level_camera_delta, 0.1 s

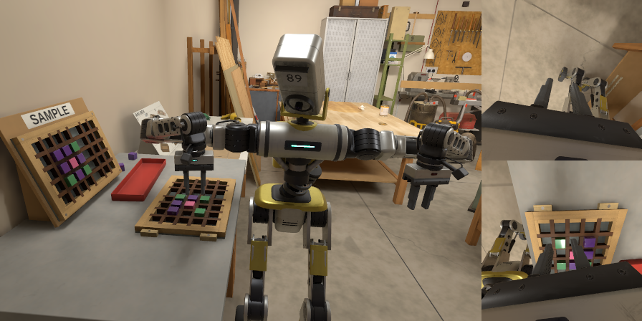R -125 404 820, 0 100 1, -99 0 -13, 35. L 534 404 772, 0 100 0, -99 0 -14, 35. Base. Camera 536, 1 35 94, 100 -3 0

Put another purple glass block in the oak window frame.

R500500499500500500500 L500500499500500500500 B462500500
